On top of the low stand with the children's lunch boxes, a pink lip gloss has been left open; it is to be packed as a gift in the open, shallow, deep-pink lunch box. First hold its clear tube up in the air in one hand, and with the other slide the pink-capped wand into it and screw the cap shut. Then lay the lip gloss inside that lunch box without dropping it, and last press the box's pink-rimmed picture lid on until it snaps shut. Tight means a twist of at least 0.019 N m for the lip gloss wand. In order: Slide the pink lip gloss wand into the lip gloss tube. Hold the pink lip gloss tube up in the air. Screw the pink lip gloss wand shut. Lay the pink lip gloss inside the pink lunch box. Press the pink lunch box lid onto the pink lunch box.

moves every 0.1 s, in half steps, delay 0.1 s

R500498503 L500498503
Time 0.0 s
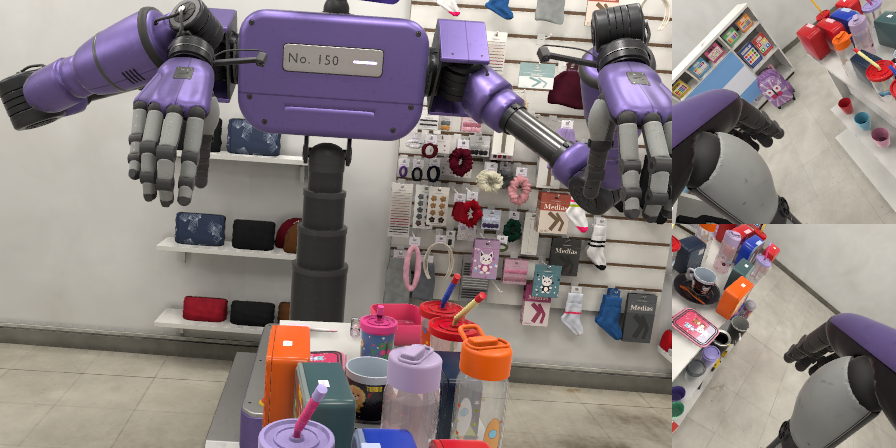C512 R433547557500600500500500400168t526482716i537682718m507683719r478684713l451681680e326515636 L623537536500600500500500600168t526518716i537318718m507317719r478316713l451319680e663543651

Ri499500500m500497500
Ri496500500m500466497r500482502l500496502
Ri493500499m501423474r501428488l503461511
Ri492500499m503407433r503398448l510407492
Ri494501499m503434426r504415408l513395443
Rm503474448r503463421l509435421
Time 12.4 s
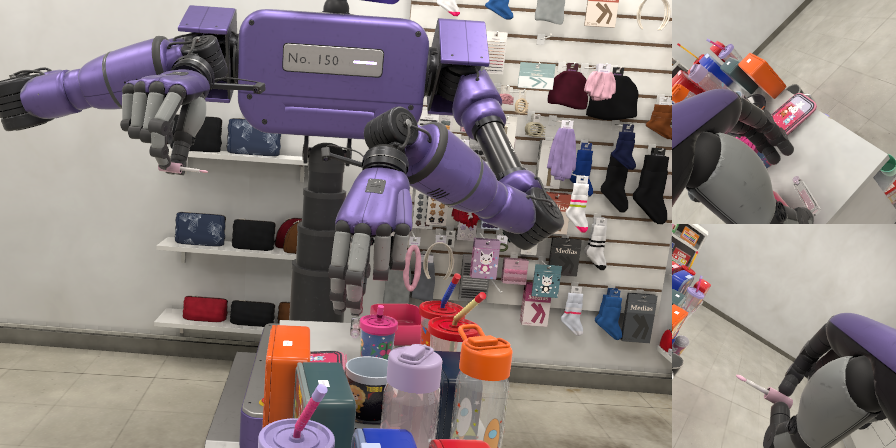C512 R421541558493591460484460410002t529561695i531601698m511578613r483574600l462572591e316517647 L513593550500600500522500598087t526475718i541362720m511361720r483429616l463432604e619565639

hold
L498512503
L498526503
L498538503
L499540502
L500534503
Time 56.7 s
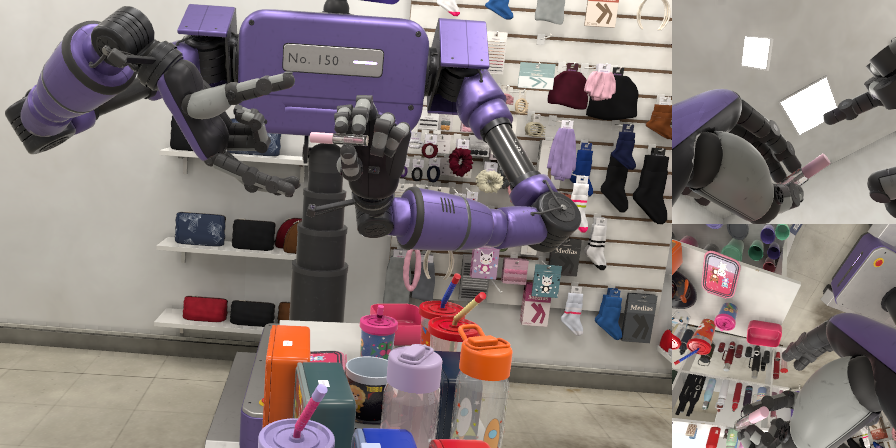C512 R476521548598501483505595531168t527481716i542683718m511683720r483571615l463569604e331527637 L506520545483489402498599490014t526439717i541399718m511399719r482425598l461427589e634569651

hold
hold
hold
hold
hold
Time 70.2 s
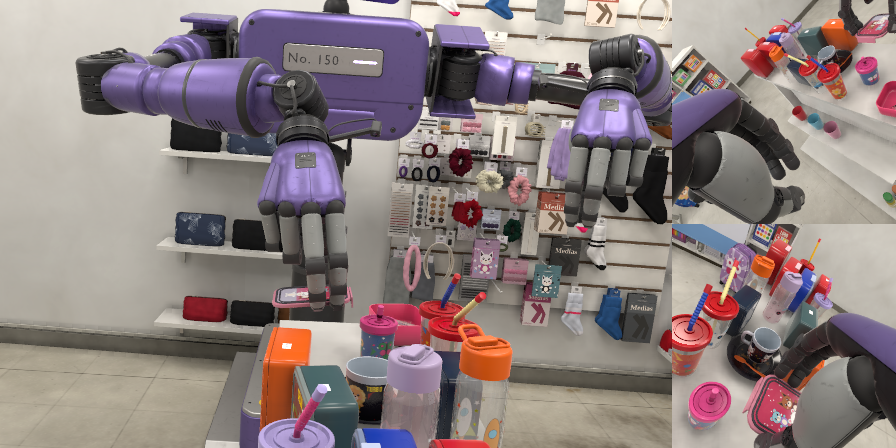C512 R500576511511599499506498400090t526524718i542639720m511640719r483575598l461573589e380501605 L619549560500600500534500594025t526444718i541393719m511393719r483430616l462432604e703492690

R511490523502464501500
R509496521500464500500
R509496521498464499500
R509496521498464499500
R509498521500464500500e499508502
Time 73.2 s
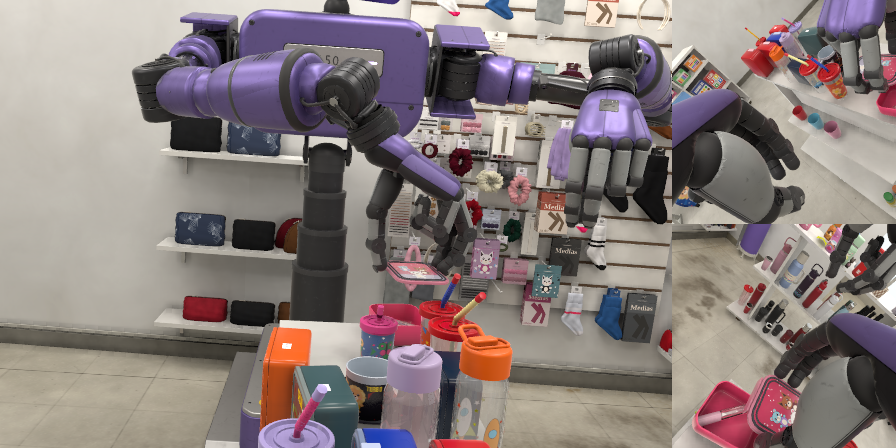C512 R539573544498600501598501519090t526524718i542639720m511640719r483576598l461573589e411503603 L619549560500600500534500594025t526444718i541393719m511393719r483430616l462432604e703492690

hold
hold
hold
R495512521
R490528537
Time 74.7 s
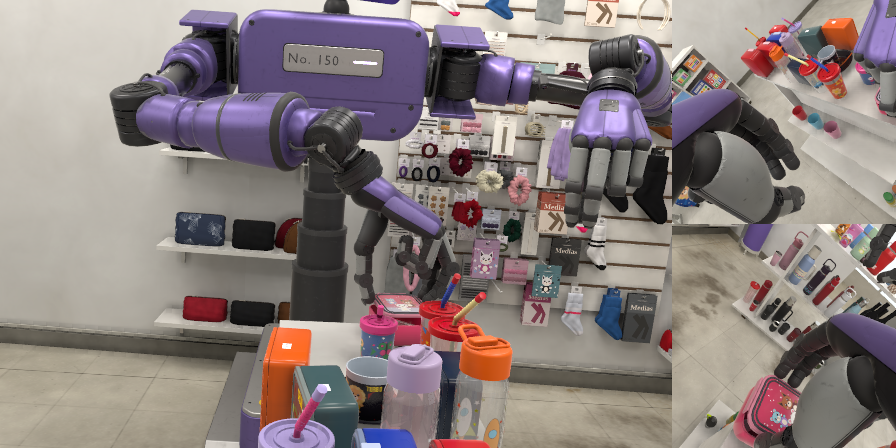C512 R535594558500600500599500517090t526524718i542639720m511640719r483576598l461573589e398516606 L619549560500600500534500594025t526444718i541393719m511393719r483430616l462432604e703492690

hold
hold
hold
R497500500
R497504500
R499506502
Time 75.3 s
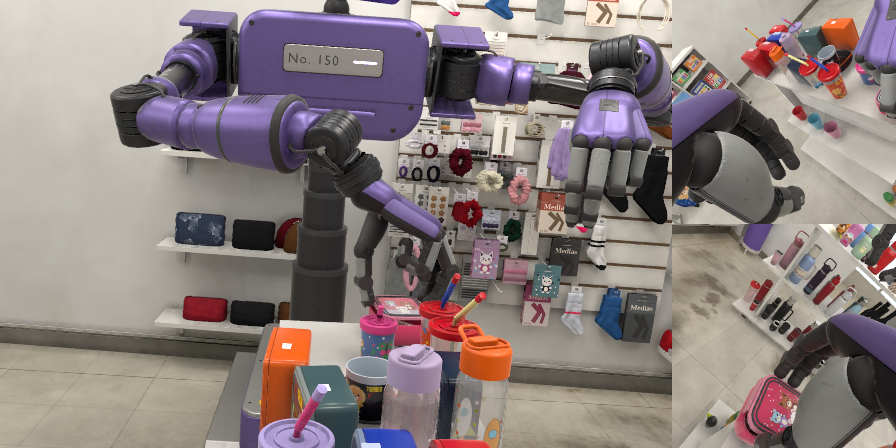C512 R535595558500600500599500517090t526524718i542639720m511640719r483576598l461573589e398517606 L619549560500600500534500594025t526444718i541393719m511393719r483430616l462432604e703492690

R500506503
R500504503
R499504502
R499504502
R499504502
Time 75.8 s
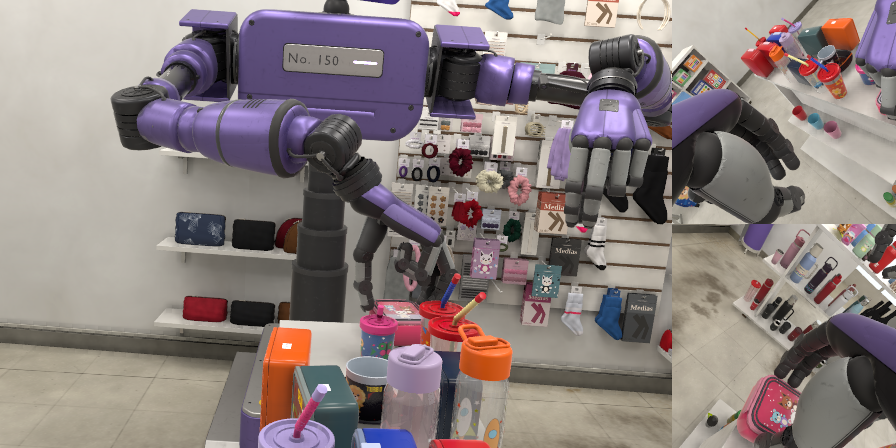C512 R535597558500600500599500517090t526524718i542639720m511640719r483576598l461573589e399518606 L619549560500600500534500594025t526444718i541393719m511393719r483430616l462432604e703492690

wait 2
R499506502t502513499i499493499m500494499r499500500
R499510502t502514499
R499512502l501500500
R499514502
R499514502
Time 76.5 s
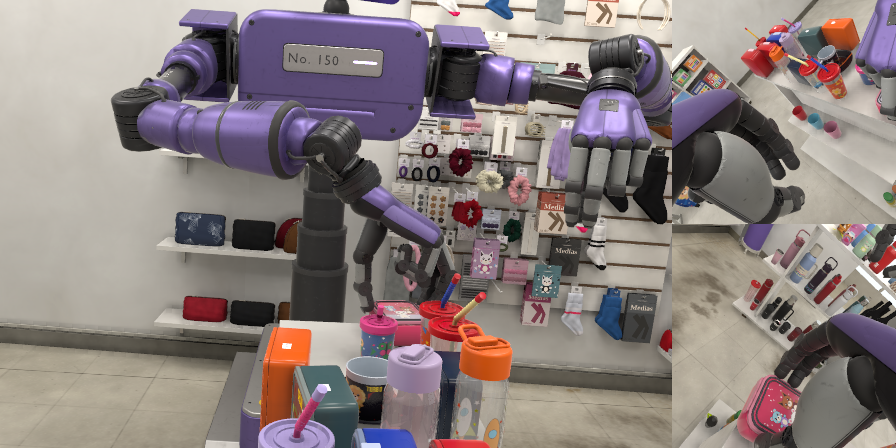C512 R535598558501600500598499517090t527523718i542639719m511639719r482575598l461573589e399519606 L619549560500600500534500594025t526444718i541393719m511393719r483430616l462432604e703492690

hold
hold
R498506503t501513499m500495500
R498498503
R499496502t501511499i499495500m500496500
R499492502
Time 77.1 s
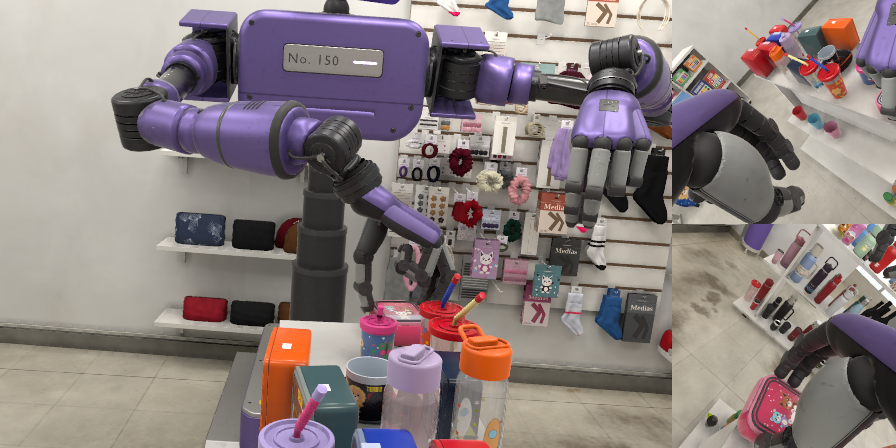C512 R535597558501600500599499517090t527523718i541639719m511639719r482575598l461573589e399519606 L619549560500600500534500594025t526444718i541393719m511393719r483430616l462432604e703493690

R499488502
R499486502t500509499m500496499e517494497
hold
hold
hold
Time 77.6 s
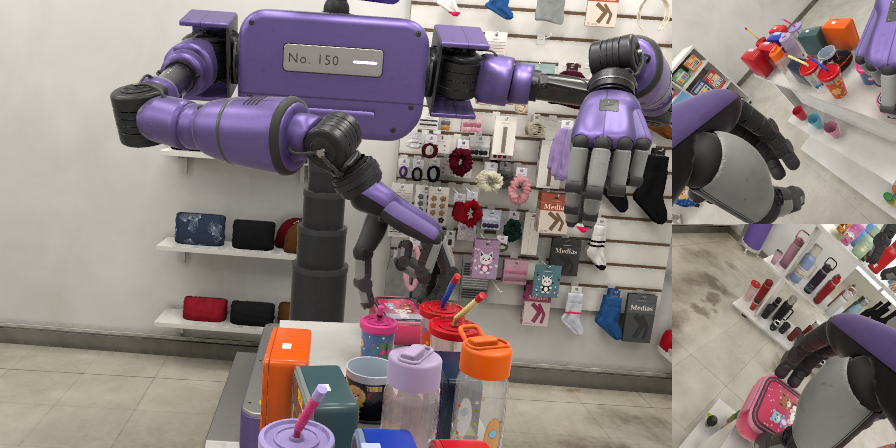C512 R535596558500600500599500517090t526524717i541639720m511639719r482575598l461573589e398517606 L619549560500600500534500594025t526444718i541393719m511393719r483430616l462432604e703492690

hold
hold
R499500502
R499504502
R500508503
R500506503
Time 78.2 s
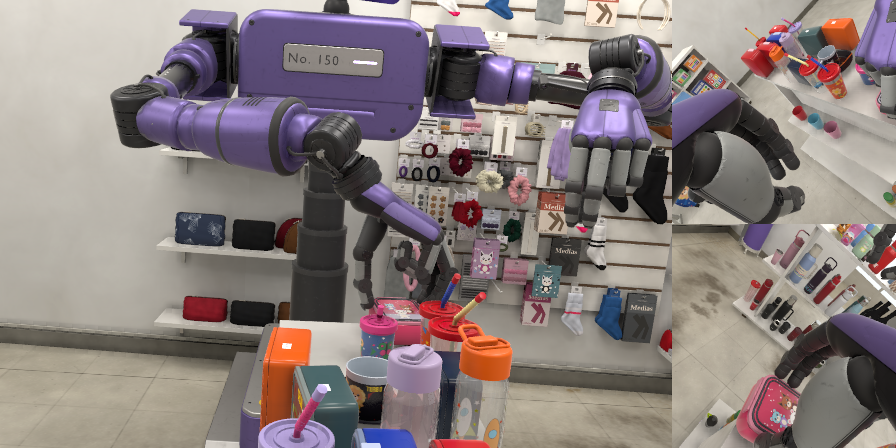C512 R535596558500600500599500517090t526524717i541639720m511639719r482575598l461573589e398517606 L619549560500600500534500594025t526444718i541393719m511393719r483430616l462432604e703492690

hold
hold
R499502502t500507500i500497500m500498500l500500499
Rt500502500i500499500m500499500l500501500
Rt500499500i500501500m500501500l500500501
Rt500498500i500502500m500502500l501500501
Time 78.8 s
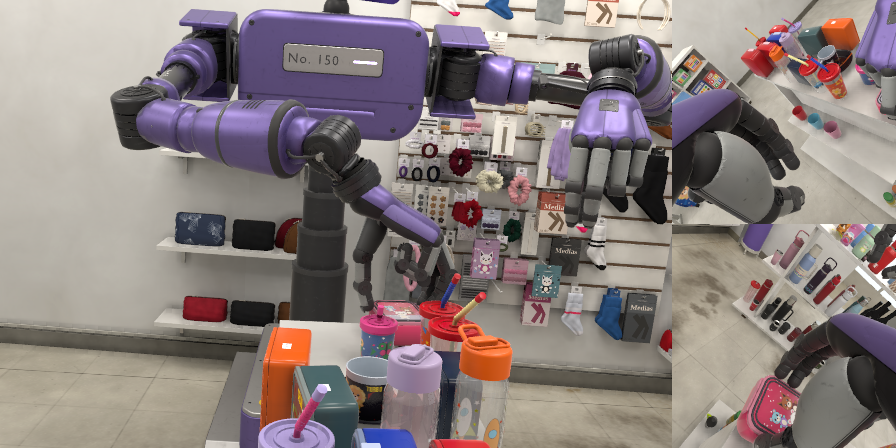C512 R535597558501600500599499517091t526522717i541639720m511639719r482575598l461573589e398518606 L619549560500600500534500594025t526444718i541393719m511393719r483430616l462432604e703492690

Rt500497500i500504500m500504500
Rt500496500i500505500m500505500l501500500
Rt500491500i500510500m500510500r501496505l500500504
Rt500493500r500498505l502497508
Rr500497511l503494508
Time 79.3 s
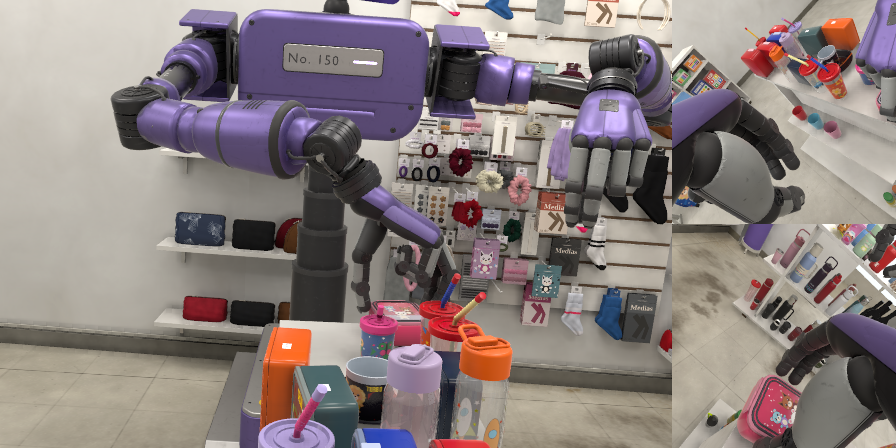C512 R535598558501600500599499517107t526515718i541648720m512648719r483573601l460573592e399518606 L619549560500600500534500594025t526444718i541393719m511393719r483430616l462432604e703492690

Rl502497508
R499494502r500499504l500501505
R500482503r500500504l501500503
R500468503r500500504l501500503
R500452503
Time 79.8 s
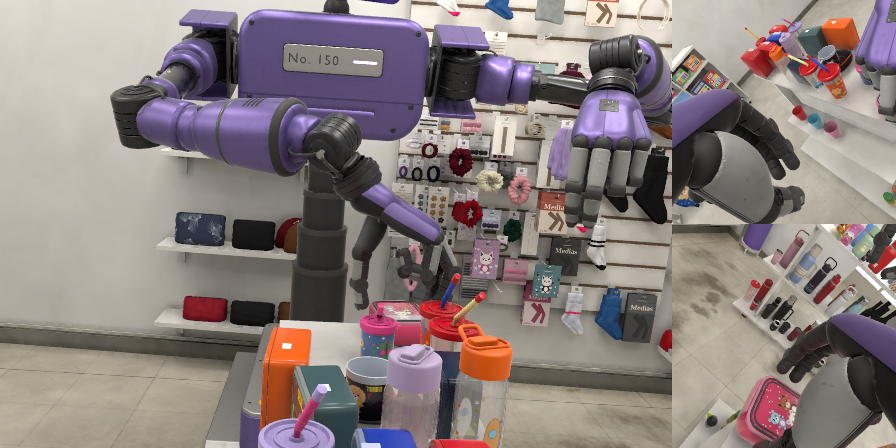C512 R535595558501600500599499517113t526512717i541651720m512651719r483571611l462569602e398517606 L619549559500600500534500594025t526444718i541393719m511393719r483430616l462432604e703492690

R496440505r500500503l501500502
R487424511r500499502e499468492
R476412520e484460491
R461410534
R450418543502500501500
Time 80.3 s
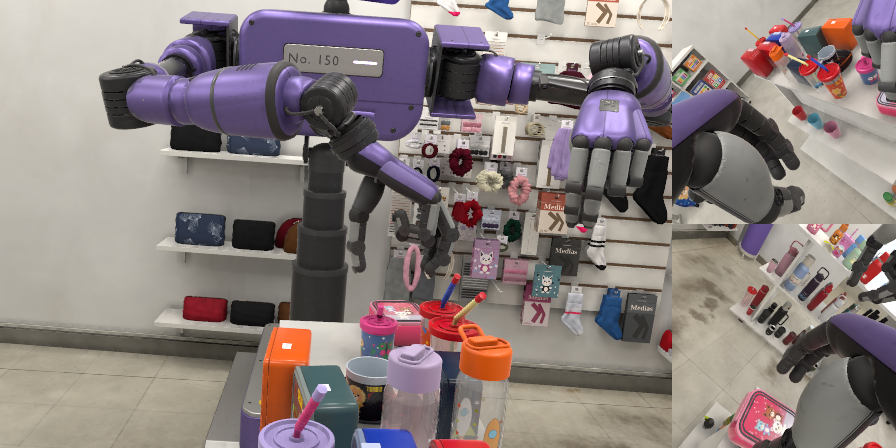C512 R531576560501600499599499517113t526512717i541651719m512651719r483570615l463569605e393508604 L619549560500600500534500594025t526444718i541393719m511393719r483430616l462432604e703492690

R443422545
R442424547e452472505
R441424548
R443426545
R453440538
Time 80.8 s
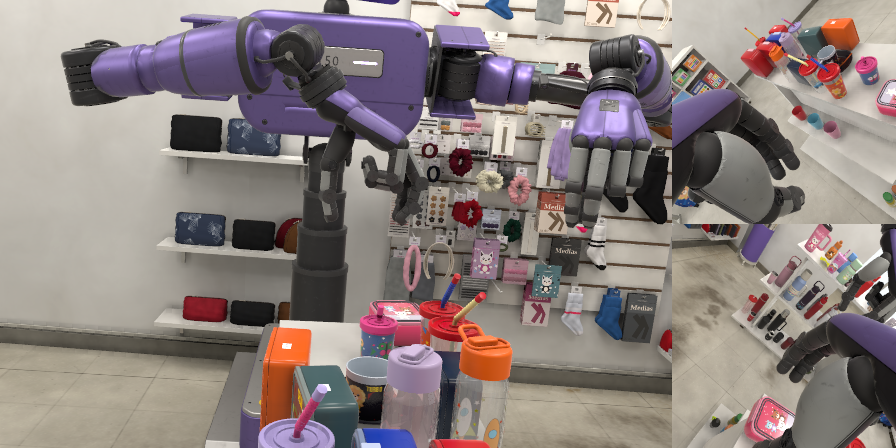C512 R516555573502600497599499516113t526512717i541651719m512651719r483570615l463569605e373498606 L619549560500600500534500594025t526444718i541393719m511393719r483430616l462432604e703493690

R467458525
R483480513
R496494505
hold
hold
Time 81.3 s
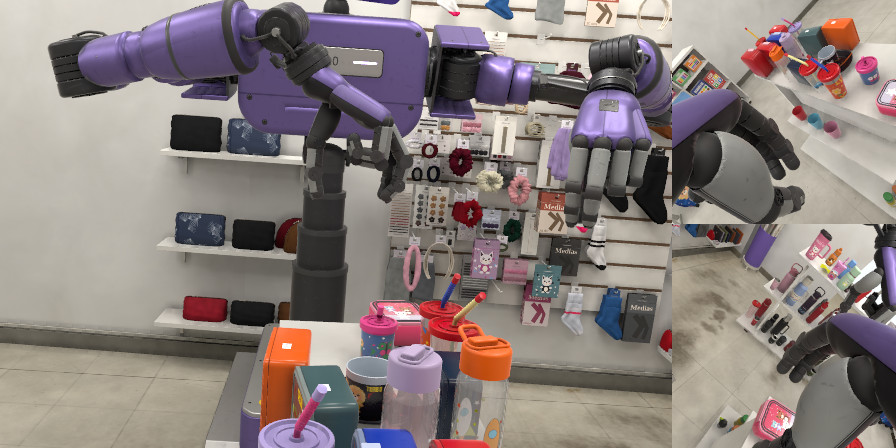C512 R510547577501600499599499516113t526512717i541651719m512651719r483570615l463569605e366495608 L619549560500600500534500594025t526444718i541393719m511393719r483430616l462432604e703493690

hold
hold
hold
hold
hold
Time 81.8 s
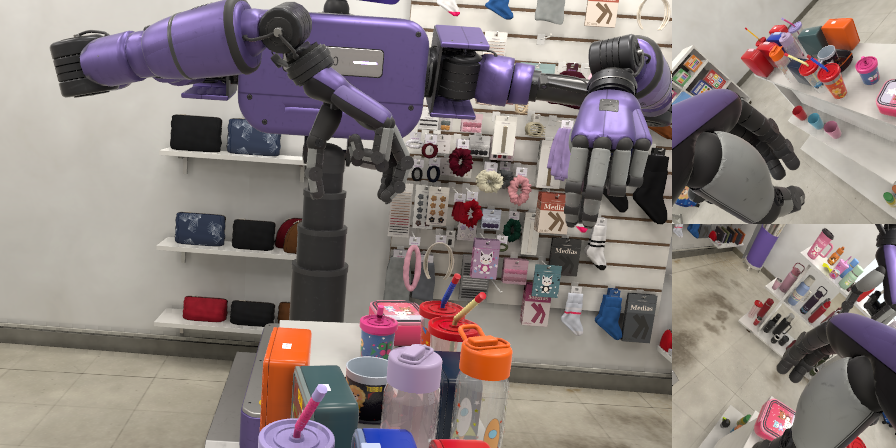C512 R510547578500600500599500517113t526512717i541651719m512651719r483570615l463569605e367494608 L619549560500600500534500594025t526444718i541393719m511393719r483430616l462432604e703493690

hold
hold
hold
hold
hold
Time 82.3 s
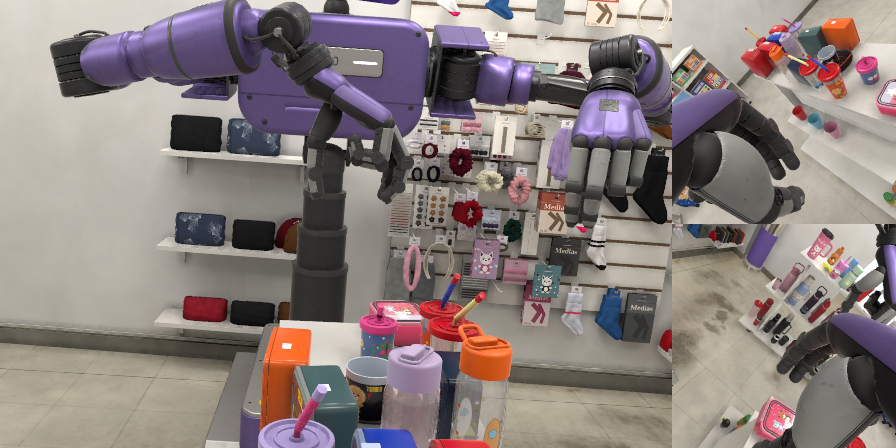C512 R510547578500600500599500517113t526512717i541651719m512651719r483570615l463569605e367494608 L619549560500600500534500594025t526444718i541393719m511393719r483430616l462432604e703493690

done
